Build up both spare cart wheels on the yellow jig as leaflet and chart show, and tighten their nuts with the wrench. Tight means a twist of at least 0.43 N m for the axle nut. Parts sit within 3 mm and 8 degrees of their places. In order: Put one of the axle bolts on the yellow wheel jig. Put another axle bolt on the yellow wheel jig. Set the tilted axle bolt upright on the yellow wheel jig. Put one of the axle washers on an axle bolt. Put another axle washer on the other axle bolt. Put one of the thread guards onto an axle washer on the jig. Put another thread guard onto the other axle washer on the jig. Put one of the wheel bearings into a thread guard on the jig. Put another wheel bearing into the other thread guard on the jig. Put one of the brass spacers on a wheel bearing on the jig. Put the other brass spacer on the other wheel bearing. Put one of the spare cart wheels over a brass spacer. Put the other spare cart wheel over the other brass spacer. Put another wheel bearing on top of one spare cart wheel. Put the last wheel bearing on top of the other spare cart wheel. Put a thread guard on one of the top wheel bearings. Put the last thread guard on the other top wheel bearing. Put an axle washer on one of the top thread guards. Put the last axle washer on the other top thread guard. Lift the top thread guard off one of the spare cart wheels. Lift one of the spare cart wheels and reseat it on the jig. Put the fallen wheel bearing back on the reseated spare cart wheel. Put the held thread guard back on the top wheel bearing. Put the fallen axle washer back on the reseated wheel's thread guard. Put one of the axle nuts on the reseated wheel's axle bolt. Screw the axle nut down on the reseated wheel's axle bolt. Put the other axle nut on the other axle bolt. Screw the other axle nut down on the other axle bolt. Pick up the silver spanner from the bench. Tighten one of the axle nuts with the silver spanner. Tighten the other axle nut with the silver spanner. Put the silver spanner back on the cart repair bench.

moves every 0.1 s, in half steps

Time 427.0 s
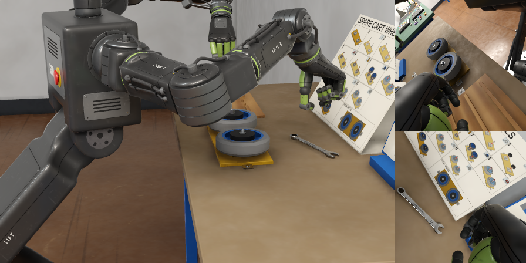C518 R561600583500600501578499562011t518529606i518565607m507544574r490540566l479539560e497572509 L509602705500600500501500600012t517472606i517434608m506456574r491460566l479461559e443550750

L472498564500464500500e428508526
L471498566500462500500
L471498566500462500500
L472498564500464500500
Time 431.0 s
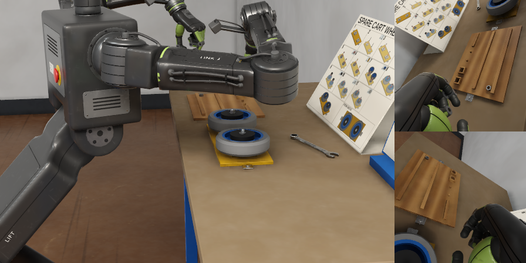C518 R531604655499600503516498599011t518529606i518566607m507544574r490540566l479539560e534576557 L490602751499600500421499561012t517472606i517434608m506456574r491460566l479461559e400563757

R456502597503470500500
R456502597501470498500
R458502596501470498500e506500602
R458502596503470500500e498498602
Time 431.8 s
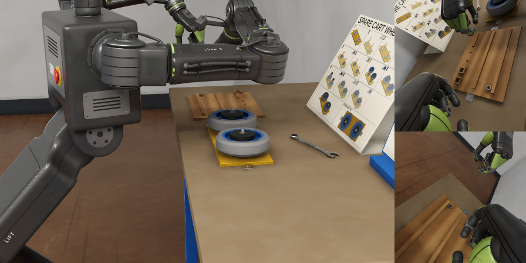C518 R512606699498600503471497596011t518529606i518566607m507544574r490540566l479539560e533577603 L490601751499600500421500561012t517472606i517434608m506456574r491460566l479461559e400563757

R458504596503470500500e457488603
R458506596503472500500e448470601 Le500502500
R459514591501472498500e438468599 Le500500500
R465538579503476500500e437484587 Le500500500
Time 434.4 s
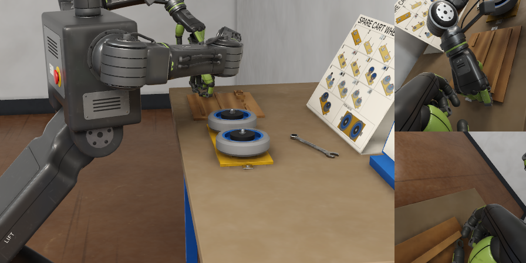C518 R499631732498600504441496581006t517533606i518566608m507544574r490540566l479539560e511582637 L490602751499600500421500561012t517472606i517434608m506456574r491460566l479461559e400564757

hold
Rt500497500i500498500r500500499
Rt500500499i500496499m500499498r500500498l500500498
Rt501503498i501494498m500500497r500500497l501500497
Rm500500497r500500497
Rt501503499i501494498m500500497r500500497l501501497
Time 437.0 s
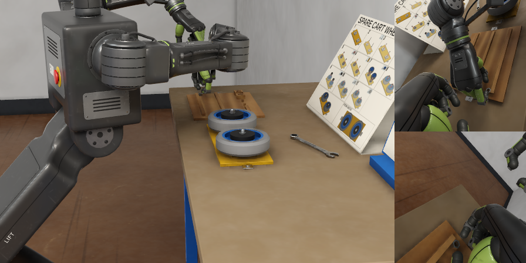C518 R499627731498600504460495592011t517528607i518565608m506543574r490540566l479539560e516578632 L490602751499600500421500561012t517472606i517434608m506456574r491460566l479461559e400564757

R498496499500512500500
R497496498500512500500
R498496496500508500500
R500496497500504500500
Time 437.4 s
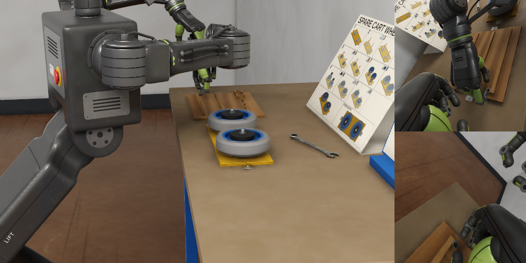C518 R498627731498600504468496595011t517528607i518565608m506543574r490540566l479539560e517576632 L490602751499600500421500561012t517472606i517434608m506456574r491460566l479461559e400564757

hold
hold
R496500502500490500500
R495504506500482500500
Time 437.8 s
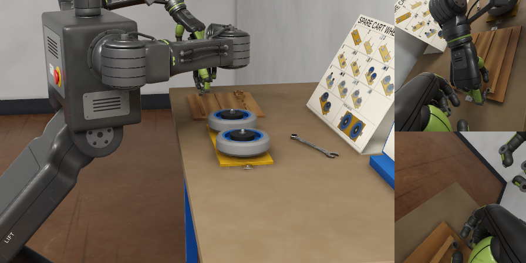C518 R498627732498600504466496594011t517528607i518565608m506543574r490540566l479539560e516577633 L490602751499600500421500561012t517472606i517434608m506456574r491460566l479461559e400564757

R495510506500484500500
R498514503501488498500
R497514500
R498512499
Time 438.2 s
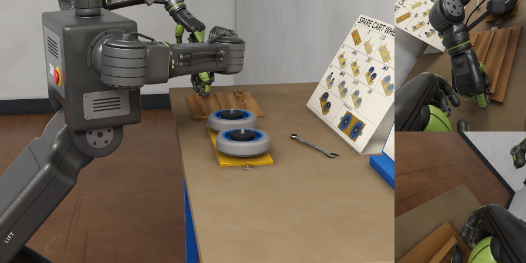C518 R498630733499600504457496590011t517528607i518565608m506543574r490540566l479539560e513581635 L490602751499600500421500561012t517472606i517434608m506456574r491460566l479461559e400564757

R500506497500500500500
hold
hold
Rt500505500i500495500
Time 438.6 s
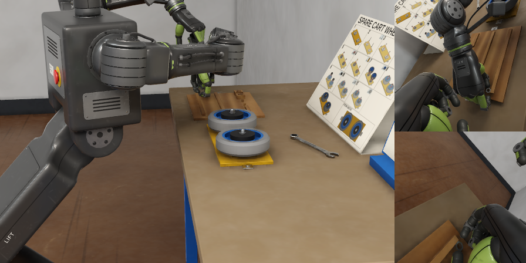C518 R498631733499600504457496590011t518528606i518565608m506543574r490540566l479539560e513581635 L490602751499600500421500561012t517472606i517434608m506456574r491460566l479461559e400564757

hold
Ri500495500
Ri501495500
Rt500501500i501495500
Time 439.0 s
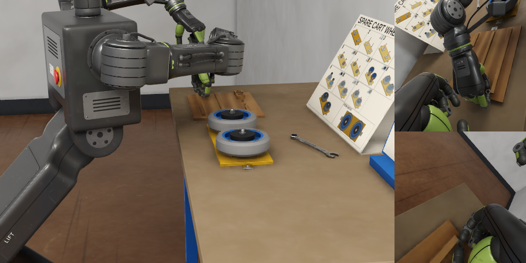C518 R498631733499600504457496590003t518533606i518559608m506543574r490540566l479539560e513581635 L490602751499600500421500561012t517472606i517434608m506456574r491460566l479461559e400564757

Rt500499500i500499500
Rt500500499i500499499m500500499r500500499
Rt500503498i500497498m500500497r500500497l500500498
Rt501505498i501495498
R500492497t501504498i501496498m500500497r500500497l501500497
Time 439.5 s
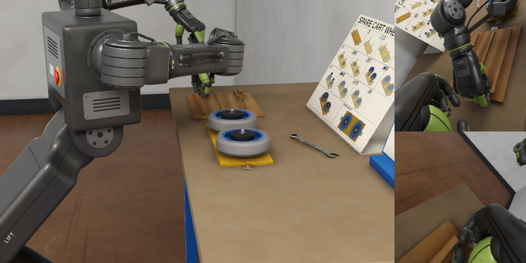C518 R498631733499600504457496590002t518534605i519558607m507544571r490540564l479539558e513581635 L490602751499600500421500561012t517472606i517434608m506456574r491460566l479461559e400564757

R500486497t501505498i501494497m500500497r500500497
R498482496m500500497l501501497
R498482496t500505498i501493497m500500497r500500497e499484504
R498488499m500500497l500500498
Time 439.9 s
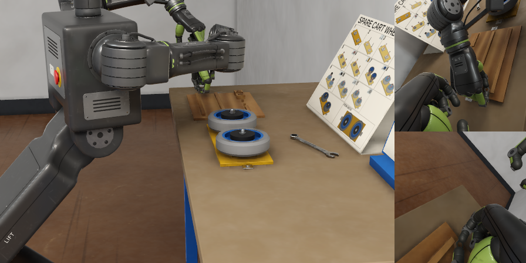C518 R498628733499600504457496590002t518534606i518558608m507544568r491540560l480540555e513579635 L490602751499600500421500561012t517472606i517434608m506456574r491460566l479461559e400564757

R498494499m500500497r500500497l500500498
hold
Rm500500497r499501498l500501498
hold
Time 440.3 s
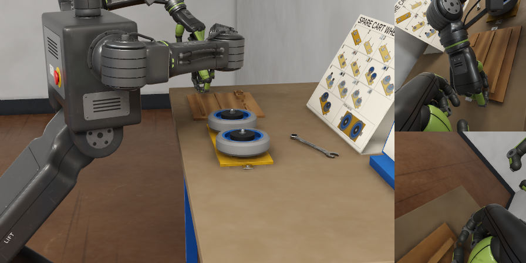C518 R498628733499600504457496590002t518534606i518558608m507544564r490541558l479540552e513578635 L490602751499600500421500561012t517472606i517434608m506456574r491460566l479461559e400564757

hold
R499498494m500501499r500501499l500501499
hold
hold
Rr500501499
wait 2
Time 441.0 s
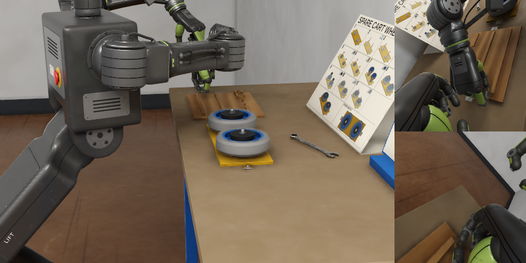C518 R498628733499600504457496590002t518534606i518558608m507545563r490542556l478541551e514579635 L490602751499600500421500561012t517472606i517434608m506456574r491460566l479461559e400564757

R500476497
R500454497
R500438497
R498432496
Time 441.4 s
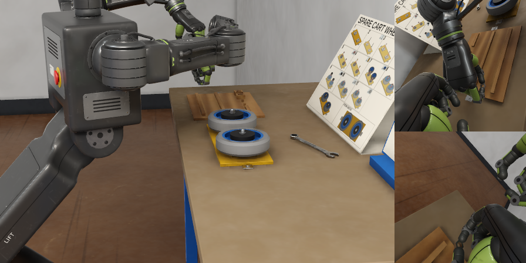C518 R498620733499600504457496590002t518534606i518558608m507545563r490542556l478541551e514574635 L490602751499600500421500561012t517472606i517434608m506456574r491460566l479461559e400564757

R498440496
R498456496
R498476499
R498490499
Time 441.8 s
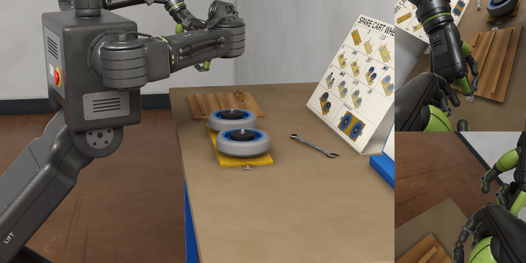C518 R498611733499600504457496590002t518534606i518558608m507545563r490542556l478541551e514570635 L490601751500600500420500561012t517472606i517434608m506456574r491460566l479461559e400564757

hold
Li500501499
B500500499
B496497490
B489491474
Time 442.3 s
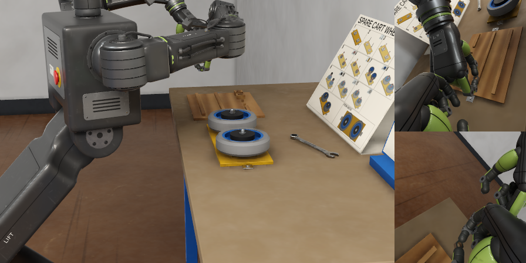C518 R499611732498600504458496591002t518534606i518558608m507545563r490542556l478541551e514570633 L491602750500600499421500561011t517472606i517435607m506456574r491460566l479461559e401564756

B482486457
B476482445
B473480439
B473480437
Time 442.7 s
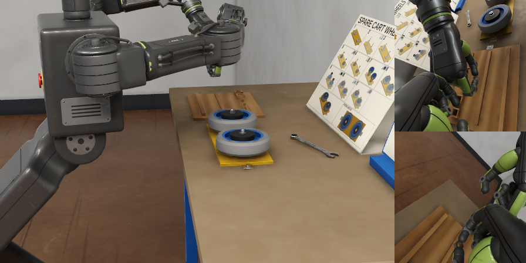C518 R508611708499600504473496596002t518534606i518558608m507545563r490542556l478541551e508570609 L503601728500600499432500573011t517472606i517435607m506456574r491460566l479461559e415564749

B476482443
B481486454
B488491470
hold
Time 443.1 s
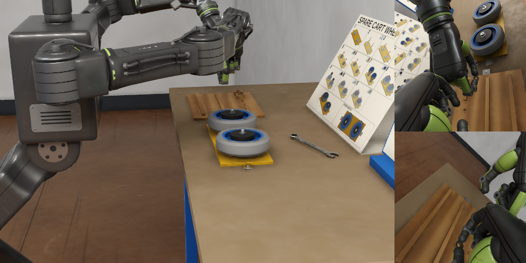C518 R513611687500600505487495599002t518534606i518558608m507545563r490542556l478541551e499570590 L511601707500600500443500582011t517472606i517435607m506456574r491460566l479461559e427564740

Li500500501
hold
hold
hold
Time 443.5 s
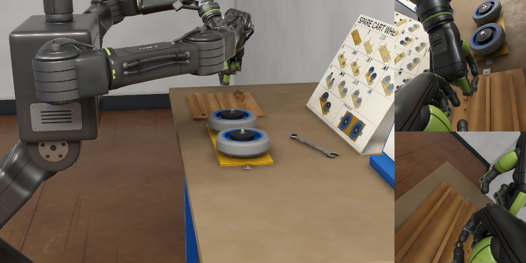C518 R514611688500600504487496599002t518534606i518558608m507545563r490542556l478541551e499570589 L512602708499600499443500582012t517472606i517434608m506456574r491460566l479461559e428564740

hold
Li500500499
hold
hold
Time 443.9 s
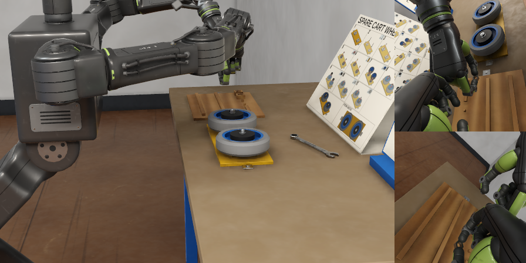C518 R514611687500600505487495599002t518534606i518558608m507545563r490542556l478541551e499570589 L512601707500600500443500582011t517472606i517434608m506456574r491460566l479461559e428564740

R498486479500488500500 L498498499500500500500
R501474456500472500500e510492480 L498496496
R505482426500452500500e514494468
R507494405500438500500e518496463
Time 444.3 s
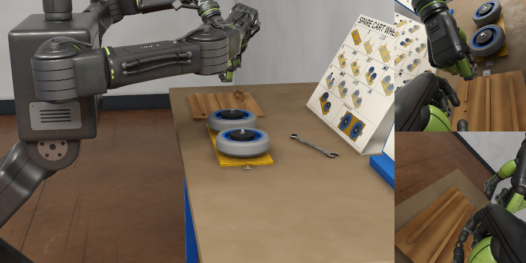C518 R514608679500600505467495594002t518534606i518558608m507545563r490542556l478541551e501569584 L512601707500600499443500582012t517472606i517434608m506456574r491460566l479461559e428564740

R506500396498432499500e513504462
R504498395498430499500e510504470
R504500395499430502500e507496478
R506498396499430502500e505494484
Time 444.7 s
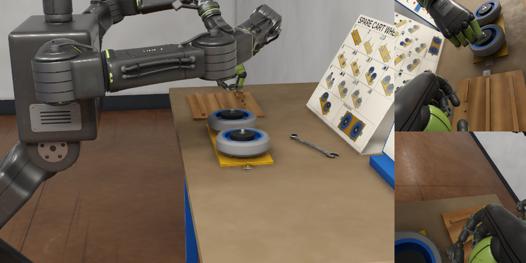C518 R516608657499600504425496566002t518534606i518558608m507545563r490542556l478541551e505569575 L512601707500600499443500582012t517472606i517434608m506456574r491460566l479461559e428564740

R507500395497430500500e504500488
R504500395497430500500e504498485
R506498396497430500500e502484481
R507500395497430500500e502482477
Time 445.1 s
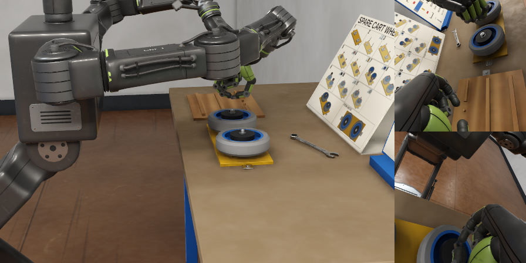C518 R518608634498600503402497519002t518534606i518558608m507545563r490542556l478541551e506567569 L512601707499600499443500582012t517472606i517434608m506456574r491460566l479461559e427564740

R506498396497430500500e503490470
R507500395497430500500e501472463
R506500396497432500500e496442462
R505500401497434500500e492434461
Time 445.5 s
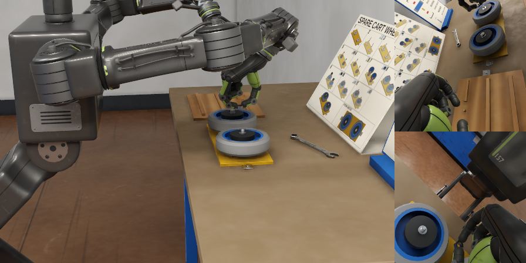C518 R520608612497600501405498468002t518534606i518558608m507545563r490542556l478541551e506560560 L512601707499600499443500582012t517472606i517434608m506456574r491460566l479461559e427564740

R502512424498450499500e494460468
R502522451498468499500
R501518476497484500500
R500506490
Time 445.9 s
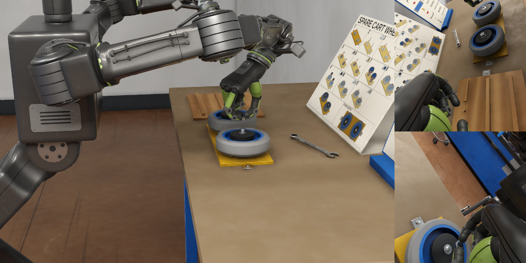C518 R521611601498600500417498444002t518534606i518558608m507545563r490542556l478541551e506555554 L512601707499600499443500582012t517472606i517434608m506456574r491460566l479461559e428564740

L498498499
R497498498500500500500
R497500498
R498514496
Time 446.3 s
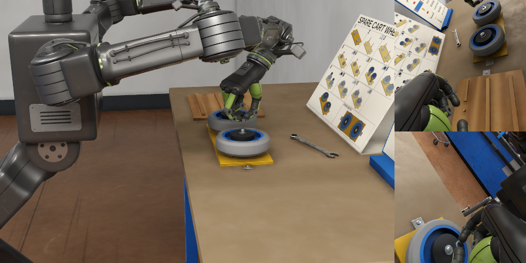C518 R521612601497600499417498444002t518534606i518558608m507545563r490542556l478541551e506556554 L512601707499600499443500582012t517472606i517434608m506456574r491460566l479461559e428564740

R498528496500502500500
R498526496
R497518498
hold
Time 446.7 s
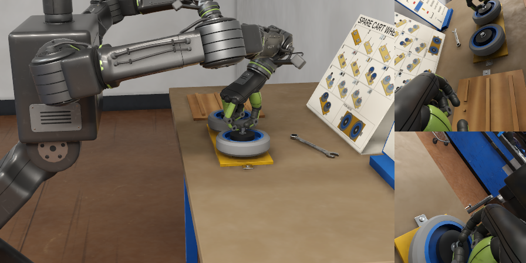C518 R521617600497600499417497445002t518534606i518558608m507545563r490542556l478541551e506559554 L512601707499600499443500582012t517472606i517434608m506456574r491460566l479461559e428564740

Rt499505498
hold
hold
R500502497500506500500
R498502499500516500500
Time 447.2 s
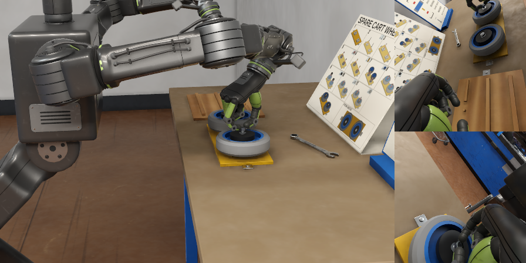C518 R521617600497600499416497446002t518534606i518558608m507545563r490542556l478541551e507559554 L512601707499600499443500582012t517472606i517434608m506456574r491460566l479461559e428564740

R498502499500532500500e500500490
R500502497500550500500
R501502498501576498500
R501502498501598498500e495500434
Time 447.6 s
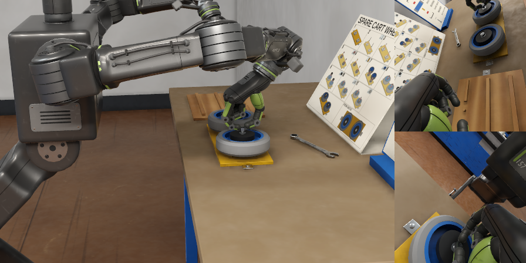C518 R521617601498600500402498481002t517534606i518558608m507545563r490542556l478541551e507560548 L512601707499600499443500582012t517472606i517434608m506456574r491460566l479461559e428564740

R502502497502608501500
R502502497502610501500e481498406
R501502496502610501500
R501502496500612500500
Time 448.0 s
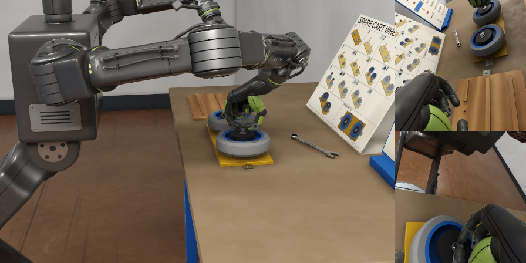C518 R522617601498600502419497558002t517534606i518558608m507545563r490542556l478541551e503558528 L512601707499600499443500582012t517472606i517434608m506456574r491460566l479461559e428564740

R501502496500610500500
R501502496503608500500
R499500494503602500500e453454442
R499500494503596500500
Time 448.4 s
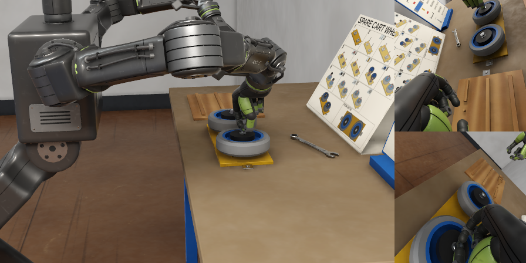C518 R522617600500600503485497599002t517534606i518558608m507545563r490542556l478541551e493552512 L512601707499600499443500582012t517472606i517434608m506456574r491460566l479461559e428564740

R498500496503576500500e465424496
R497500498502546501500
R497500498500530500500
R497502498500524500500
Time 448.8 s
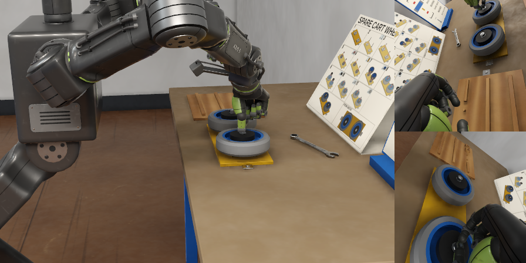C518 R522617600501600504526496596002t517534606i518558608m507545563r490542556l478541551e488539513 L512601707499600499443500582012t517472606i517434608m506456574r491460566l479461559e428564740

R497502498500522500500
R497500498500522500500
R498500496500524500500
R498502496498524499500e485448546
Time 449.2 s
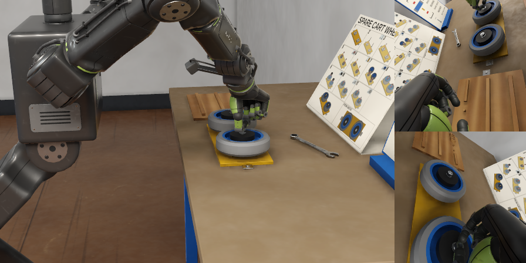C518 R522617600502600504542496590002t517534606i518558608m507545563r490542556l478541551e485528520 L512601707499600499443500582012t517472606i517434608m506456574r491460566l479461559e428564740

R498502496498524499500e489468532
R498502496500524500500e495484516
R498502496500528500500
R498502496500530500500
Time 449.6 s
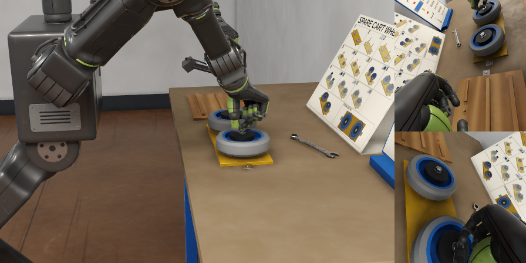C518 R522617600503600503559496581002t517534606i518558608m507545563r490542556l478541551e483523524 L512601707500600499443500582012t517472606i517434608m506456574r491460566l479461559e428564740

R500502497500530500500
R500502497500532500500t501504499i501492496
R500502497501532498500
R498502499501532498500
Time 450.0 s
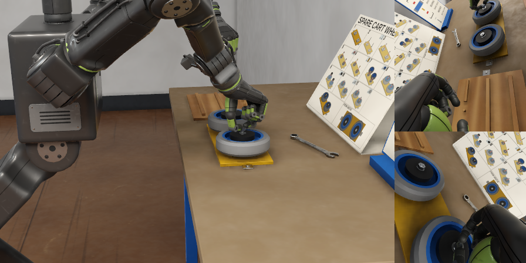C518 R522617600503600503576496565002t517534606i518558608m507545563r490542556l478541551e486529520 L512601707499600499443500582012t517472606i517434608m506456574r491460566l479461559e428564740

R497502498500542500500
R497502498499572502500e522500547
R497502498500598500500e537508571
R497502498500608500500
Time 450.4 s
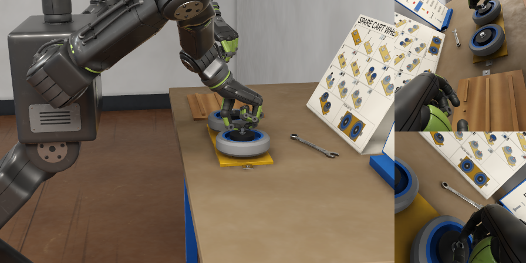C518 R522617599504600502598496520002t517534606i518558608m507545563r490542556l478541551e490530528 L512601707499600499443500582012t517472606i517434608m506456574r491460566l479461559e428564740

R497502498500610500500
R497504498498610499500e531518601
R496504499500610500500e541554579
R496504499500610503500
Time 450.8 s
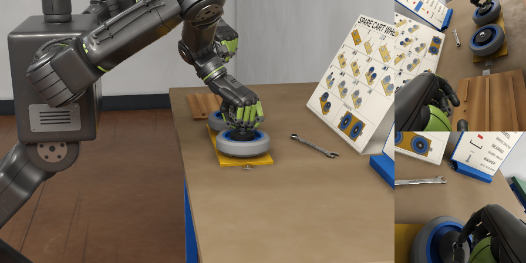C518 R522618599504600500581496442002t517534606i518557608m507545563r490542556l478541551e498536546 L511601707500600499443500582012t517472606i517434608m506456574r491460566l479461559e428564740

R494506498499610504500e520534570
R494506501499610502500
R496504502499602502500
R494504501500578503500e505516536
